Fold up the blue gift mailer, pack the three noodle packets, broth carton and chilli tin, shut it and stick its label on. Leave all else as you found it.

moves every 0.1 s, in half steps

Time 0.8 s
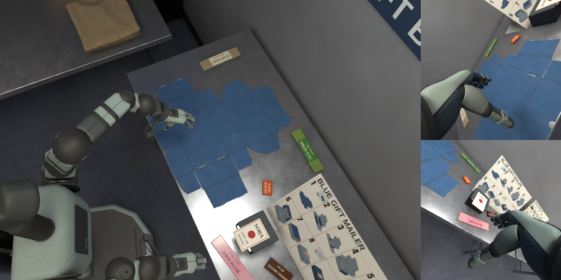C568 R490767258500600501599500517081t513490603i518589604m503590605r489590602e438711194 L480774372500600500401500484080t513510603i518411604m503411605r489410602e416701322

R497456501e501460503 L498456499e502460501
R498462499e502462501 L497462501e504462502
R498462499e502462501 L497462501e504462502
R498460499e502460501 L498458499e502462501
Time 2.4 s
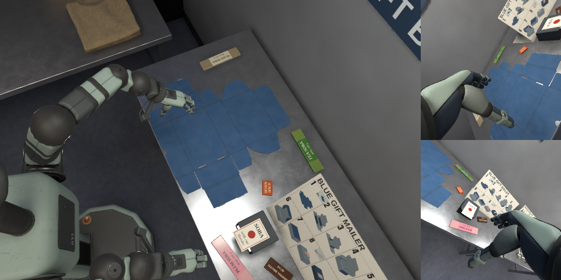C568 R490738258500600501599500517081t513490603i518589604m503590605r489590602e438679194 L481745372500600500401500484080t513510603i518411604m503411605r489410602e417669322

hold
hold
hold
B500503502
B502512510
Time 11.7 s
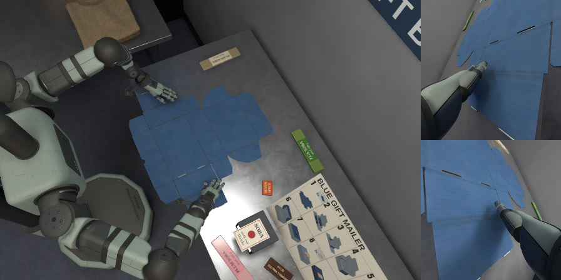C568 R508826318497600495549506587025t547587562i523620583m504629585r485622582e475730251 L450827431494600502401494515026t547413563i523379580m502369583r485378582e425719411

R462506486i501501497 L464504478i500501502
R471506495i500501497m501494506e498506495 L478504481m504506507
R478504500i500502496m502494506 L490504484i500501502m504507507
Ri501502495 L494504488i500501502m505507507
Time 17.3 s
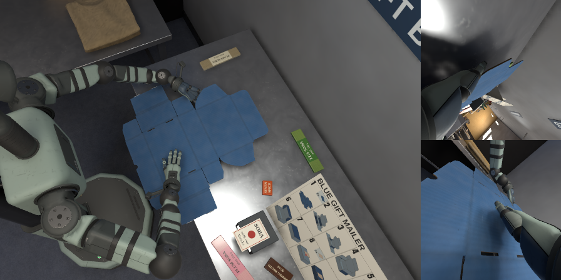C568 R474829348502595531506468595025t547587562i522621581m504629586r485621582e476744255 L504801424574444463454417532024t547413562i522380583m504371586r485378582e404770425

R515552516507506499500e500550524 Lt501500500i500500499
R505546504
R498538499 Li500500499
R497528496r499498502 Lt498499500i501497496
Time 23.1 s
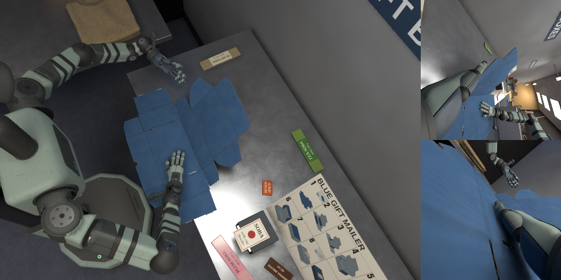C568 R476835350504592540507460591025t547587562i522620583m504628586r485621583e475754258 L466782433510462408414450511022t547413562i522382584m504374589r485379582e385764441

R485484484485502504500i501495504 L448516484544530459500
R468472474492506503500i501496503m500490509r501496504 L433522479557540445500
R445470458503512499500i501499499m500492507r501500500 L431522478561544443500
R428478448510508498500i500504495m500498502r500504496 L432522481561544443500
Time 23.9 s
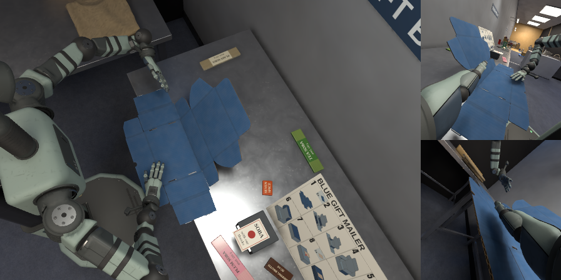C568 R455830335505589546510454588024t547587562i523619584m503627587r485622582e468754242 L444794427461545420410498543022t547413562i522382584m504374589r486379582e388757442

R467506480504496500500i500502497 L501516480518516482500e521492492
R466506477504496500500i500502497 L500514478518516482500e525482494
R466504477507496499500 L501516474518516482500e526464497
R466504477507496499500 L507518472517516484500e533450496
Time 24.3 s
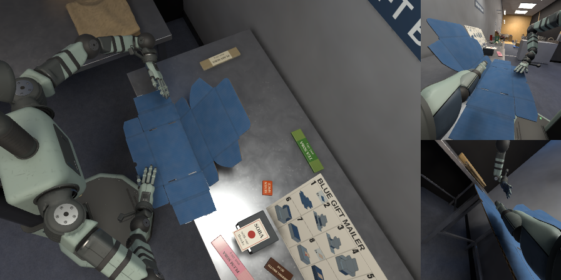C568 R448832331504587550507450586024t547588562i523619584m503628586r485622582e465756239 L445798423459560432416504555022t547413562i522382584m504374589r485379582e394752441

R466504477504496500500 L510520469516514485500e541448489
R468504478504496500500 L512522470517514484500e547450480
R466506477506496501500 L512522470517516484500e548454474
R461508475506494501500 L515524465519518483500e554450466
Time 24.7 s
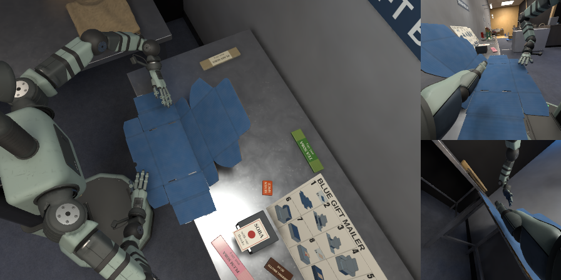C568 R440833326502585553504447584023t546588562i523619584m503628586r485622582e462758237 L448803416459573445425507565022t547413562i522382584m504374589r485379582e403741437

R446512465509492500500e495506493 L527532444529528472500e575428441
R437524461516490499500e478536494 L537540427539538461500e584416416
R456556481524488500500e479570521 L543542419545544457500e582426393
R480578508526488501500 L543540419544544459500i501498497
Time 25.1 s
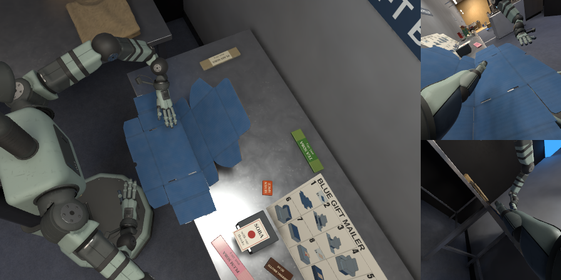C568 R430842321497576564497435576023t546588562i523619584m503629586r485622582e458767238 L458813401472594479449504586022t547413562i522382584m504374589r486379582e421724419

R502560537522492500500 L543538428539540461500
R514538553515496501500 L536544439532534466500
R523516562506498501500 L517554464518520480500
R526500561 L504558487
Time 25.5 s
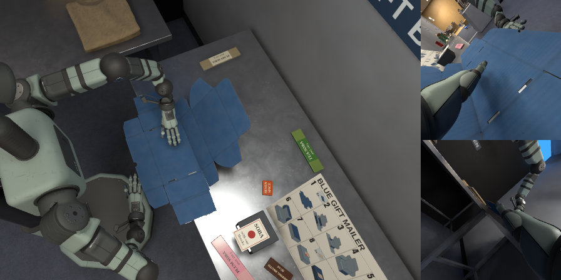C568 R434848333494569572495428569023t546588562i523619584m503629586r485622582e457780249 L465824391489599501467495594022t547413562i522382585m504374589r486379582e430721399

R517496539 L498552499501502498500
R506498512 L497538501
L495526497m498504504
L495520496i500499498m498504504r499501501
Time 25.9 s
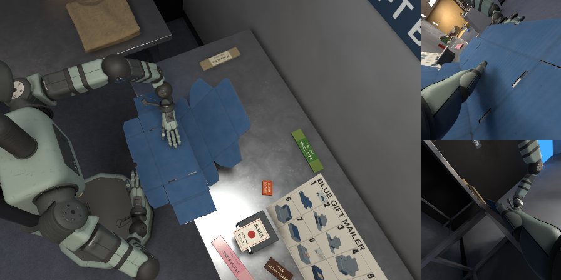C568 R435848336494570571495428570023t546588562i523619584m503629586r485622582e459780252 L465828391493600498467500595026t547413562i522380583m505368582r486377580e430728401

Li500499498m498504505
Li500499498m497505505r499501502
Li500499497m497505505
Li500499497m497506506r499502503
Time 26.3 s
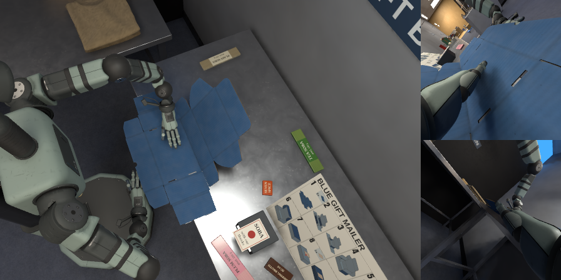C568 R435848336494570571495429570023t546588562i523619584m503629586r485622582e459780252 L465829391493600497467501595026t547413562i522380582m505368582r485376580e430729402

Li500499497m497506506
R501500498 Li500499497m496507506
hold
Li500500497m496507505
Li500501498m496505504
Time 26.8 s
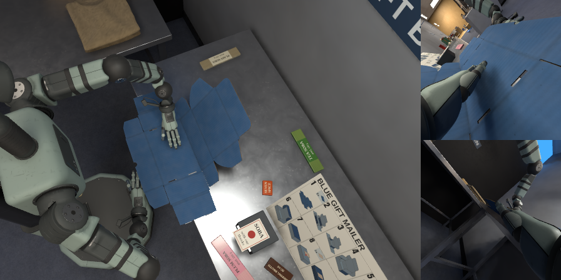C568 R435848336494570571495428570023t546588562i523619584m503629586r485622582e459780252 L465829391493600497468500595026t547413562i522379579m504368580r485376579e430729402

Li500498496m496507506r499504504
R499480497498500499500 Li500498500m496507508r499504505
R499450497 L496514498i500500503m496508509r499505506
R504434500496500500500 Lm496508510r500506507
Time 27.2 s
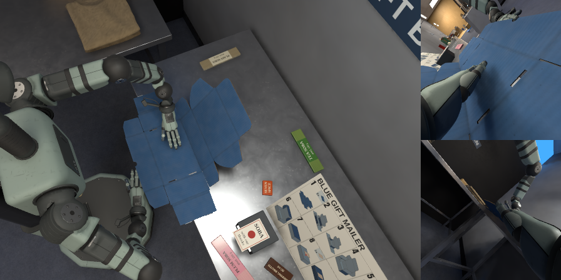C568 R435841335495571570495430571023t546588562i523619584m503627587r486621583e461776250 L465829391493600498468500595027t547413562i522377579m504368579r485375578e430729401

R514430502494498499500e524438469 Lr500508509
R527434508494498499500m501502498r499501499 Lm497509511r500509509
R541440515494500499500m500502497r498503496 Li500503503m497510512r500508509
R553450519492500498500m500502497r496505494 L496518500i500503504m497510512r500508509
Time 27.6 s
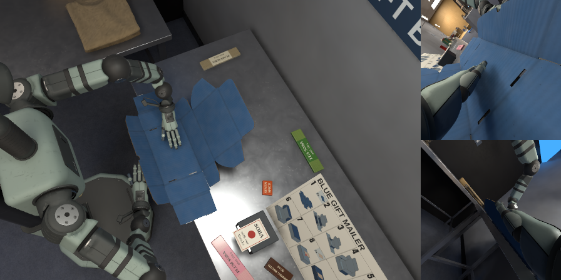C568 R442829337495576565494434575024t546588562i523619584m504629586r489616588e465763244 L465829391494600497468501595027t547413562i522378580m503368580r484377579e430729402

R561462520487500498500m500501499r496507492 Lm497510512r501507508
R564472519480502499500r495508491 Li500502503m497510512r501509509
R565480518477502498500m500499501r495508491 Li500502503
R565498518477502498500m500499501 Li500502502r502509509
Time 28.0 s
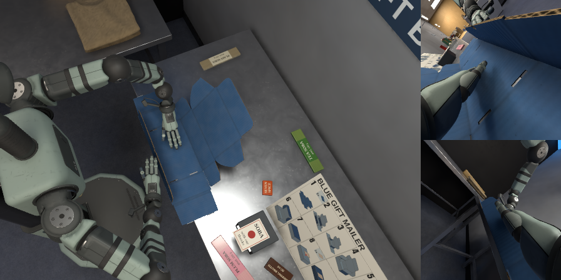C568 R454824340496584553493446584024t546588562i523619584m504629586r490621582e470751244 L466829390494600497468501595026t547413562i522379582m503369582r484378580e430729402

R565514518479502499500r494505493 Li500503503m498511512
R549516514487502500500r493503496 Li500505505m498511513r502509509
R525510508r491502497 Li501501500m498512513r502509509
Rr492500500 Lm498513514r502509510
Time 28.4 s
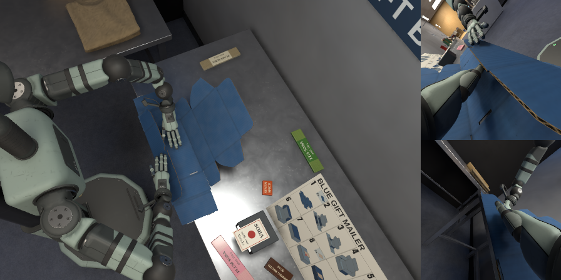C568 R462826342496588547492453588024t546588562i523619584m504629585r488626576e473748249 L466828390494600496468502595025t547413562i522381584m503369584r484379582e430729402

Rr492499501 Li501500499m498514514
R486494498504502502500r492498502e491510487 Li501500498
R457484488514502502500r492497503 Li500500498m499515514r502508508
R435490482525502503500r494497503 Li500499497r503509509
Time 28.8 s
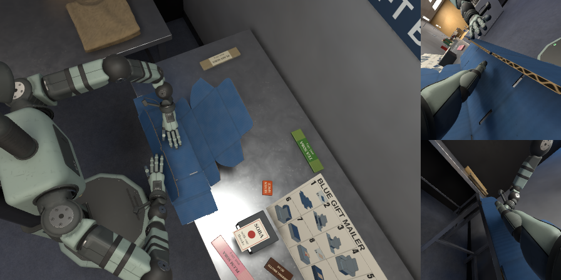C568 R455824340496584554493446584024t546588562i523619583m504629586r482624578e471750245 L466828390494600496468502595024t547413562i523381584m504370584r485379583e430729402

R426506483530502503500r496497503 Li500499497m498514513
R440498482522494504500r497497504 Li500499496
R462470482510482503500r498499502 Lm498513512
R500444491487484500500r499498502e494440466 Li500499496m498514513r502509508
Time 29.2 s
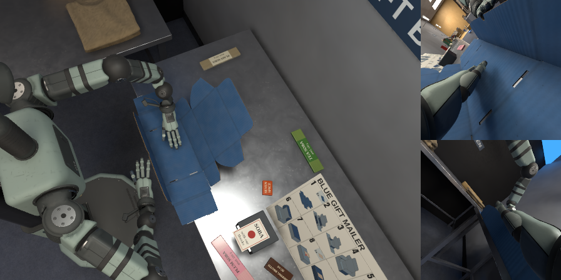C568 R445820337490578562487437577024t546588562i523619583m504629586r478622581e467754242 L466828390494600496467502595025t547413562i523381581m504370584r485379583e430729402

R536434499461492497500r501500500e496412467 Li500499499
R556430507445500494500r506500500e506400487 Li500500502r502509508
R566428516437508492500r506501500 Li500501502m498515514r502508507
R572426521432514490500r505500500 Li500500501
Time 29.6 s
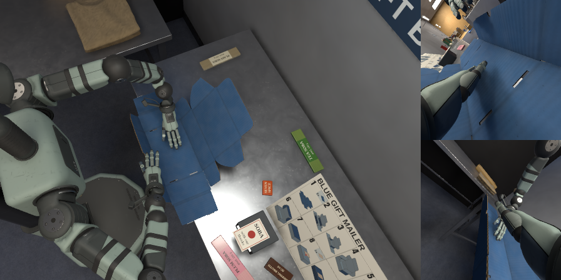C568 R457805338495596526488474596024t546588562i523619583m504629586r484622581e469733240 L466828390494600496467502595025t547413562i523380582m504370584r485379582e430729402

R556436522437532492500
R528452525451552496500 Lm498516514r502507507
R506470529468564502500 Lm498516515
R495486538481572502500i500502497e509434630
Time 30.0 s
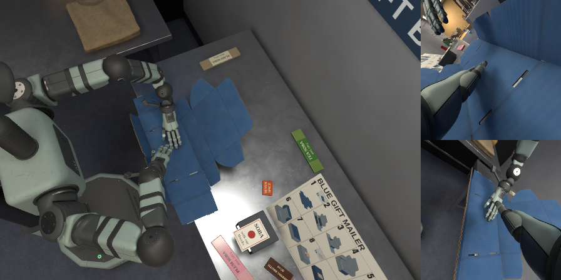C568 R463796342497600495528506596024t546588562i523619583m504629586r485621582e474709262 L466828390494600496468502595025t547413562i523380581m504370584r485379582e430729402

R487496540489574504500i500502498 Lm498517515
R475500539494570504500i500502497 Lr502508508
R468502535495568502500i500502498 Lm498518516
R464502534496570503500i500502498
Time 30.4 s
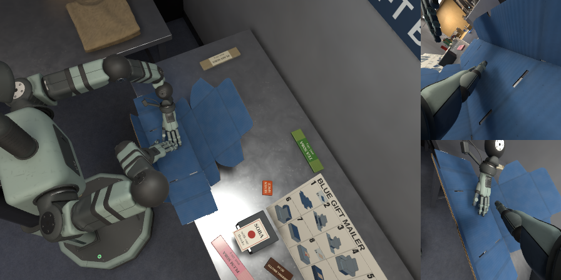C568 R457796350491599492572512568024t546588562i522620582m504629586r485621582e469697295 L466828390494600496468502595025t547413562i523380581m504370584r485379582e430729402

R465504532498576504500e434484637
R471504524499564502500 Lm498518516
R485504513499534502500i500501498
R496502503 Lm498519517r502508508
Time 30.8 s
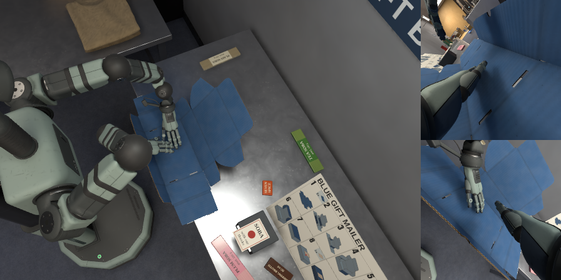C568 R452797355487599495592514537025t546588562i522621581m504629586r485621582e458695316 L466828390494600496468502595025t547413562i523380581m503370584r485379582e430729402

hold
Ri500501498
Rt502499501i500499501 Lm498520517
Rt515486509i499493507m500495505r500499502 Lm498520517
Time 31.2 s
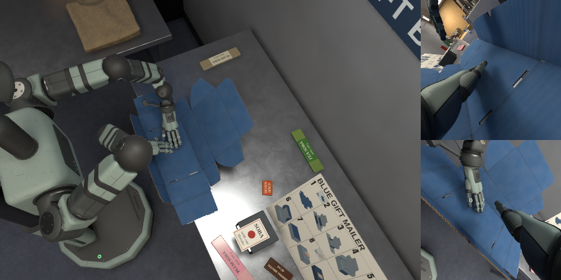C568 R452797355487599495592514538024t548587563i522619584m504629586r485621582e458695316 L466828390494600496468502595025t547413562i523380581m504370584r485379582e430729402

Rt519462524i497483515m500486512r502492508 Lr502507508
Rt503437537i496477516m499473517r503483514 Lm498520518
Rt468423536i497478513m499471514r504478515 Lr502507507
Rt453437522m500474508r503483510 Lm498521518r502509509
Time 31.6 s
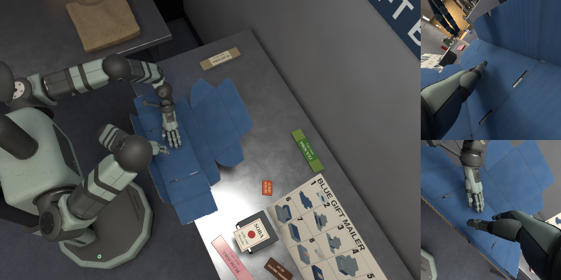C568 R452797355487599495592514538064t547520603i518592603m503600603r488603597e458695316 L466828390494600496468502595025t547413562i523380581m504370585r485379583e430729402

Rt458459506r502484507
Rt477479498 Lr502508507
Rt490490497 Lr502506506
L491522505515498511500
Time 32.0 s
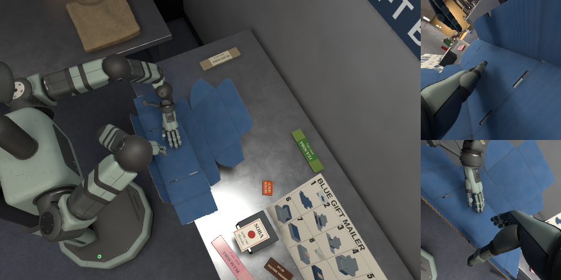C568 R452797355487599495592514538081t514490603i518589604m504590605r490591602e458695316 L466828390494600496468502595025t547413562i523380581m504371585r485379583e430729402

L491522505515494511500
L491522505513492511500m498521517r501506506
L492522507513492511500r501506505
L494520508515492511500m497520516
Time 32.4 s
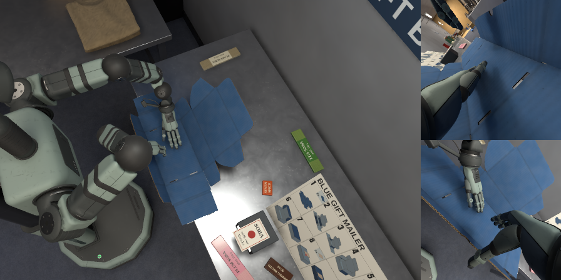C568 R452797354487599495592514538081t513489603i518589604m504589605r490591602e458695316 L466828390494600495464502593025t547413562i523380581m506370585r487379582e430728402

Lm496521517r500506505
Lr499506506
Lm494522518r498507507
hold
R503516499502500496500 Lm493522518r498507507
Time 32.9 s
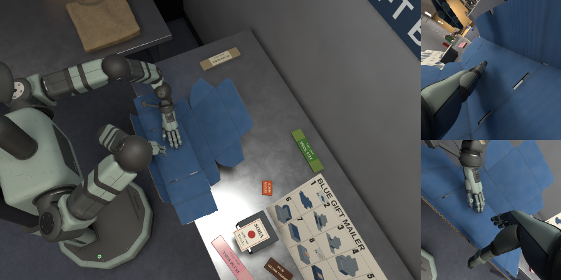C568 R452797355488599495592513538081t513489603i518589604m504589605r490591602e458695316 L466828390494600496463502593025t547413562i523380581m506371585r487379582e430728402

R504550497504498491500 L494520508513496511500r497507507
R504578497507498486500 Lm493522518r497506507
R505584498506498483500 Lm493522518r497506506
R504574497506498487500e492578554 Lm492523518r497505506
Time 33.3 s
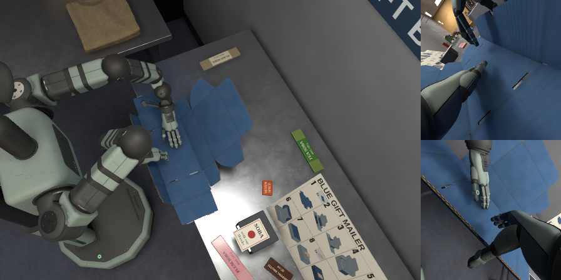C568 R453814354498600499592502539081t513489603i518589604m504589605r490591602e456707329 L466828390494600495464502593025t547413562i523380581m505370585r486379582e430728402

R501552498e507562523 Lr497505505
R505532498499500502500t501500500e516534499
R514514502495500511500t500501500e533508469 Lr498506506
R520504505492500516500 Lm493523518r498504504
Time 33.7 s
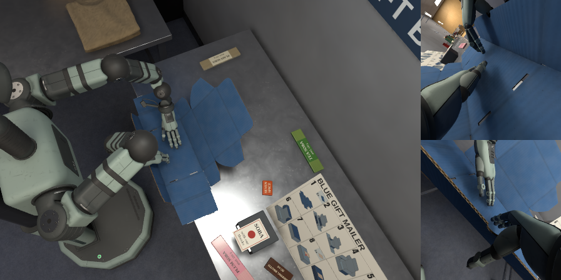C568 R454819354494600498592506539081t514488602i518589604m504589605r490591602e460715329 L466828390494600496464502593025t547413562i523380581m504371585r485380584e430728402

R523504507491500520500t499502501 Lm493523518r498504504
R523504509491500520500
R521506508491500520500t499503501 Lr499504503
R512510503490500522500 Lr499503503
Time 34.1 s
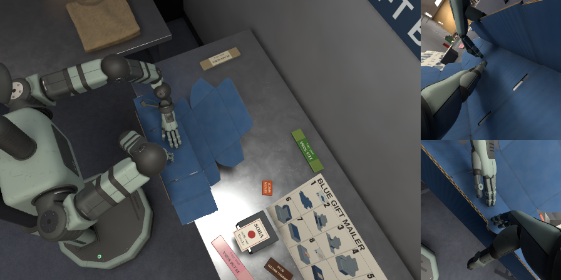C568 R458818356480598492590521539081t513488603i518589604m504589605r490591602e467712319 L466828390494600496464502593025t547413562i523380581m504371586r485380584e430728402

R502512501490500522500t500504501 Lr499503502
R496512498492500516500 Lr499503502
R496510498496500509500t500503501 Lr499503501
Lr499502500
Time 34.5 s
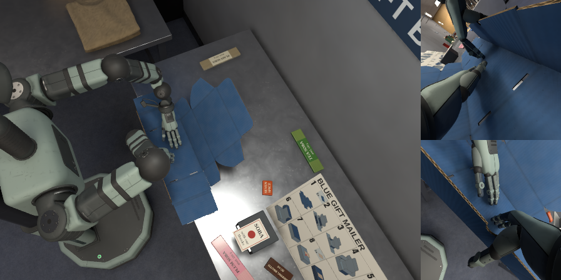C568 R458818356472595488587530538081t513490603i518589604m504590604r490591602e469712315 L466828390494600496464502593025t547413562i523380581m504371585r485379583e430728402

L496522509r499502500
Rt500502500m500500501 Lr499503500
Lr499502501
Rt500502500m500500502 Lm493524519
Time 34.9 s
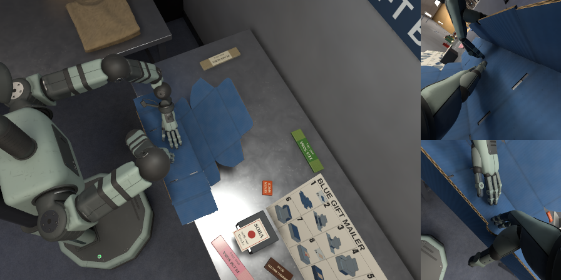C568 R458818356472595489588530538081t513491603i518589604m504590604r490591602e469712315 L465828390494600496464502593025t547413562i523380581m504370585r484380581e430728402

R497512496t500502500
R495514496 Lr500501502
R495516496t501502500m499500501 Lm493525520
R495518496
Rt501502501m499501501 Lr501501503
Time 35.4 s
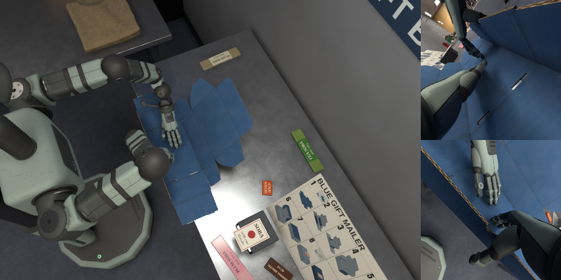C568 R458818356473596489588529538081t513494603i518589604m503589605r490591602e469712316 L465828390494600496463502593025t547413562i523380581m504370584r484379581e430728402

R495520496
Lr501502503
Rt500501500
Rm500502501 Lm493526520
hold
Rm500503501 Lr501502503
Rt500501500 Lm493527520r501503503
Lr501502503
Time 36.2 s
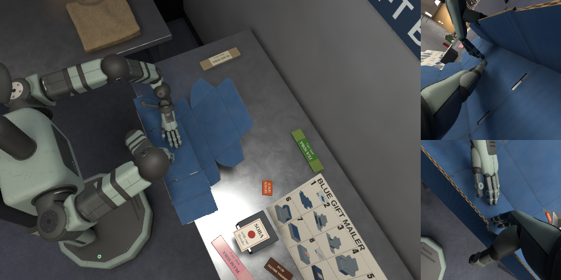C568 R458818356474596489588528538081t513494603i518589604m503588605r490591602e469713316 L465828390494600496463502593025t547413562i523380581m504371585r485379582e430728402

Lm493527520r501502502
Rm500504501 Lm493527520
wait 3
Rm500505500
Lm493528520r502501501
L491508505507490514500
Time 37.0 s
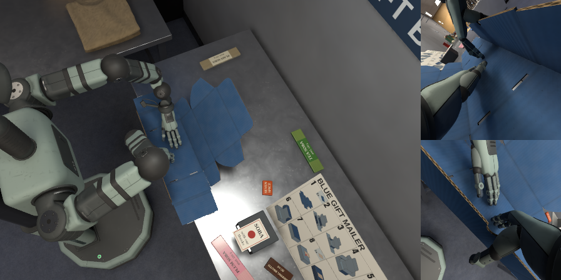C568 R458818356474596489588528538081t513494603i518589604m503589605r490591602e468713316 L465828390494600495463502593025t547413562i523380581m503371586r485379582e430728402

R495518496m500505500 L477478498494480522500
L464454501484470530500r500499500
Rm500506500 L456446512476462535500m496518511r499499499
Rm500508500 L451448532474458541500m502499500
